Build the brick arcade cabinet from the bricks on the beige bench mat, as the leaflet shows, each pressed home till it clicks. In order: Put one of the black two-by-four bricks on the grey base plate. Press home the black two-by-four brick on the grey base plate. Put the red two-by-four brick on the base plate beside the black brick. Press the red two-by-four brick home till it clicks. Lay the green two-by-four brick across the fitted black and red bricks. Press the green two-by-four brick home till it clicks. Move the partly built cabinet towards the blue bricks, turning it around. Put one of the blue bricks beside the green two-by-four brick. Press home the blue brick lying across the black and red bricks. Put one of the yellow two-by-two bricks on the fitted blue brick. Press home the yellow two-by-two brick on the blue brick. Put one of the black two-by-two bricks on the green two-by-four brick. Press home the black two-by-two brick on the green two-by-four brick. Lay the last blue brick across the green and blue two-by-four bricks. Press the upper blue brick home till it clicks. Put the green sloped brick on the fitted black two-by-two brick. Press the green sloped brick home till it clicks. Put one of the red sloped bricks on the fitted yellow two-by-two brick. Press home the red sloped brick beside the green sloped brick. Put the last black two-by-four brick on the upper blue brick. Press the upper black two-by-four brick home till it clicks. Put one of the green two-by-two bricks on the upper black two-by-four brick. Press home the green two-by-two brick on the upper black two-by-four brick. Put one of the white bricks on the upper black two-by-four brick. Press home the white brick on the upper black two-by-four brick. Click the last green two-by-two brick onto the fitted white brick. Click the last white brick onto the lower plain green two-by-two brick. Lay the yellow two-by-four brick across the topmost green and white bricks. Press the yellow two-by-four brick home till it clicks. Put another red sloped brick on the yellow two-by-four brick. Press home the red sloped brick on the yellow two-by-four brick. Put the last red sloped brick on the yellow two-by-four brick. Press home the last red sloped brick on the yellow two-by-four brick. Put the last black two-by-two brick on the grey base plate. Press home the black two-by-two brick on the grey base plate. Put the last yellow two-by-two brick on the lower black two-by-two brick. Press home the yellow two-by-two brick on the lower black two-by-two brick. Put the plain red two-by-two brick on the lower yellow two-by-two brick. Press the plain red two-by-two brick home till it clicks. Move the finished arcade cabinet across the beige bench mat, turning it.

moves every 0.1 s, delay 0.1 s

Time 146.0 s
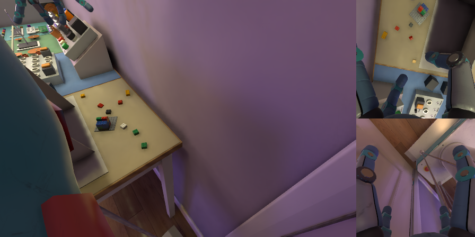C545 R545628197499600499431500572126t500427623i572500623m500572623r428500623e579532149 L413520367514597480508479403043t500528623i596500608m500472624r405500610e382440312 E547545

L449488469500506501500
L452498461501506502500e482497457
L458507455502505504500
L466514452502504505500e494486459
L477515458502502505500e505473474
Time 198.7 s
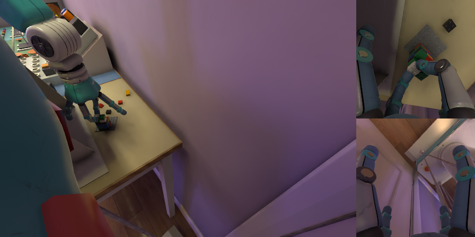C545 R545628197499600499431500572126t500427623i572500623m500572623r428500623e579532149 L436579333501600500487500599009t500510622i576500621m500487622r417500619e396465336 E547545

L500499500
L500497500
L500497499
hold
L499501499
L499502500
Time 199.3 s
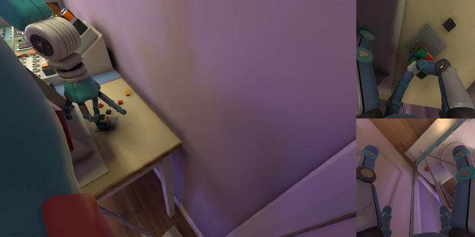C545 R545628197499600499431500572126t500427623i572500623m500572623r428500623e579532149 L436579333500600500487500599009t500510622i576500621m500487622r417500619e396465336 E547545

L499502500
hold
hold
L499502500
L499504500
L499505500
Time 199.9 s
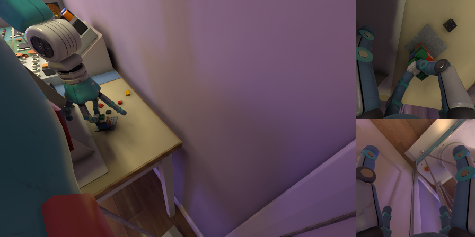C545 R545628197499600499431500572126t500427623i572500623m500572623r428500623e579532149 L436579333501600500487500599009t500509622i576500621m500487622r417500619e396465336 E547545

L498506500
L498506500
L498507499
hold
hold
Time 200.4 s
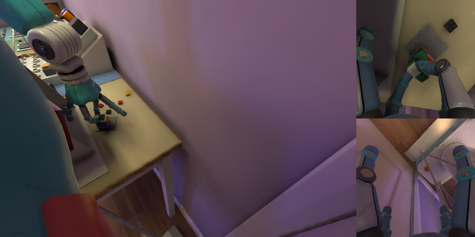C545 R545628197499600499431500572126t500427623i572500623m500572623r428500623e579532149 L436581333501600500487500599009t500509622i576500621m500487622r417500619e396466336 E547545

hold
L499501500
L500498500t500482488m500528480r499500499
Lt500494497m500511495
Lt500501500m500499500r499500500
L500499500t500502500m500498500
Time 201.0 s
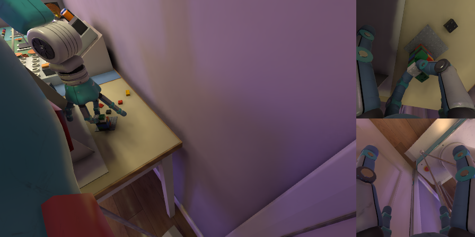C545 R545628197499600499431500572126t500427623i572500623m500572623r428500623e579532149 L436580333501600500487500599010t500510622i576500621m500486623r419500620e397466336 E547545

Lt500503500m500497500
Lt500504499m500497499
Lt500507500i509500495m500495500r493500495
Lt500506501i514500492r491500494
Lm500497501r490500492
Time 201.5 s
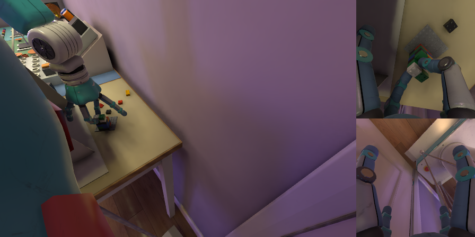C545 R545628197499600499431500572126t500427623i572500623m500572623r428500623e579532149 L436580333500600500487500599022t500517622i579500620m500482622r414500617e397466336 E547545

Lt500502501i512500492r492500494
Li509500494r494500495
Lt500501500i507500495
hold
hold
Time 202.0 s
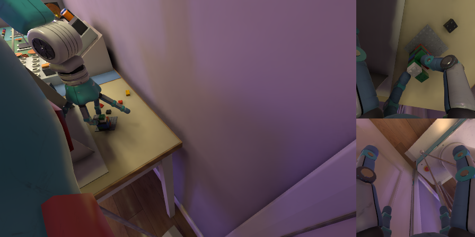C545 R545628197499600499431500572126t500427623i572500623m500572623r428500623e579532149 L436580333500600500487500599027t500520623i596500609m500479623r404500609e397466336 E547545

L500494500
L500489500
L500482501500498500500
L500478503500494500500m500501500
L501481507500482500500t500496498i499500501m500507497r501500501
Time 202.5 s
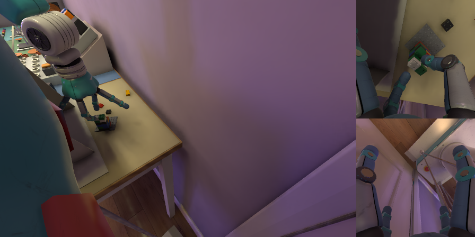C545 R545628197499600499431500572126t500427623i572500623m500572623r428500623e579532149 L436574334500600500483500599027t500520623i596500609m500479623r404500609e395460335 E547545

L502487512500471499500t500499500i500500499m500501500r500500499
L503493517499467498500t500497499i499500501m500505498r501500500
L503498521499465498500t500497499i497500502m500504498r503500502
L503502524500465499500t500501501i503500498m500499501r497500497
L505504526500466499500i502500498r497500497
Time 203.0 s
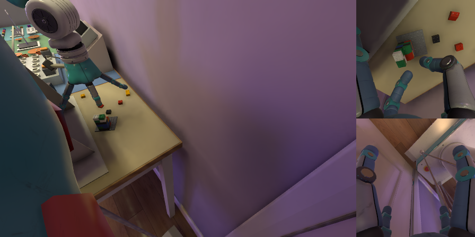C545 R545628197499600499431500572126t500427623i572500623m500572623r428500623e579532149 L438571344503600500429502571018t500516622i593500611m500485621r409500613e396458335 E547545

L505506528500466499500r493500494
L505508530501466498500
L505510532501466498500r497500497
L505511534501466499500r499500499
L507512537501466499500
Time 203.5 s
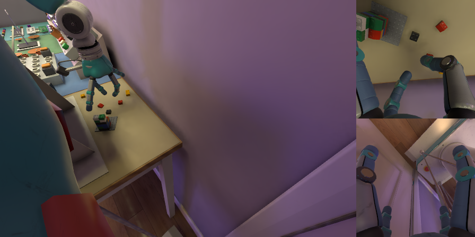C545 R545628197499600499431500572126t500427623i572500623m500572623r428500623e579532149 L441576361505600503401504514024t500519623i596500609m500482623r404500609e399466338 E547545

L507514539501468499500e515521509
L506515540501476500500
L506515537501486500500
L505514527501494500500
L503512517
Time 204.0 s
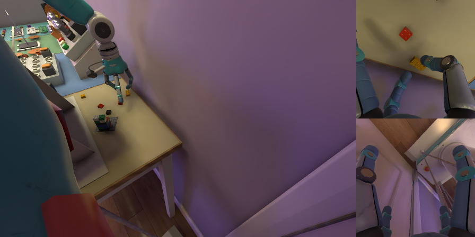C545 R545628197499600499431500572126t500427623i572500623m500572623r428500623e579532149 L444585380504600506403505476024t500519623i596500609m500482623r404500609e407478342 E547545

L501507507500500500500
hold
hold
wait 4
L499499499
hold
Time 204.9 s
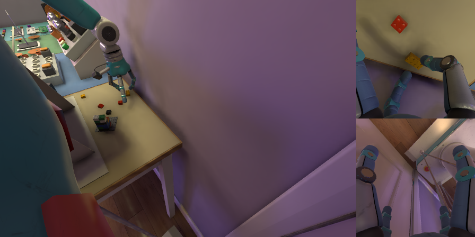C545 R545628197499600499431500572126t500427623i572500623m500572623r428500623e579532149 L444587382504600506403505476024t500519623i596500609m500482623r404500609e409481342 E547545

hold
hold
L501504501
L503510501
L503511501
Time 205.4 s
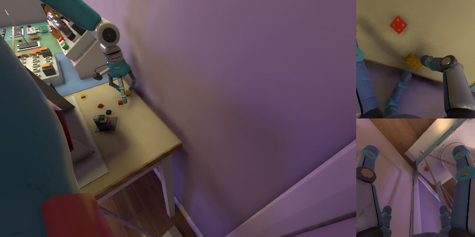C545 R545628197499600499431500572126t500427623i572500623m500572623r428500623e579532149 L445589383504600506403505475024t500519623i596500609m500482623r404500609e410483342 E547545

L501508500t500495500m500504500
L500504500m500505500
Lt500494500m500505500
Lt500494500m500506500
Lt500498499m500503499
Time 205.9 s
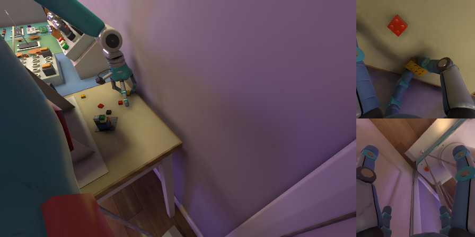C545 R545628197499600499431500572126t500427623i572500623m500572623r428500623e579532149 L445592383504600506403505476014t500513624i596500609m500486624r404500609e411485342 E547545

Lt500495497i497500502m500508496r503500502
L499498499501501500500i495500504r505500504
L497491495501507500500t500494497i495500504m500508496r505500504
L493483488500515500500i495500504m500507497r505500504
L490481477500524500500i495500504r505500504
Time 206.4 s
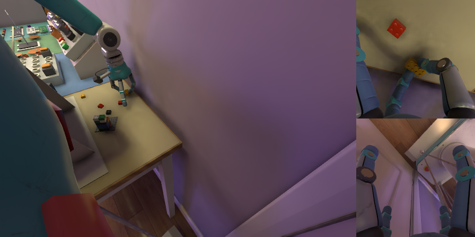C545 R545628197499600499431500572126t500427623i572500623m500572623r428500623e579532149 L444588380504600506401505487012t500513623i591500613m500488623r409500613e408481342 E547545

L488482466500531500500i495500504r505500504
L487483457499535500500t500495498i494500504r506500504
L489483453499536499500
L491483452500535499500
L493484452500534500500
